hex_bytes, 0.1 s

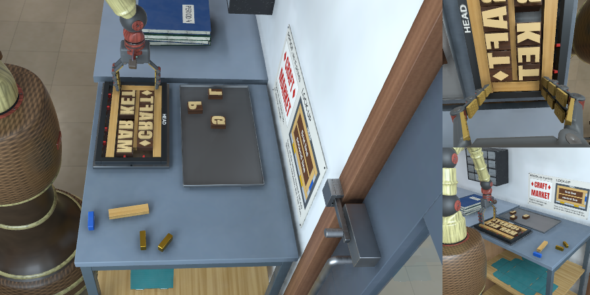R -184 1159 1217, 0 100 0, -100 0 -7, 117. Base. Camera 1197, 7 77 64, 100 -9 0

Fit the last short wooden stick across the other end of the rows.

81E7FE7708008008001C8800800800
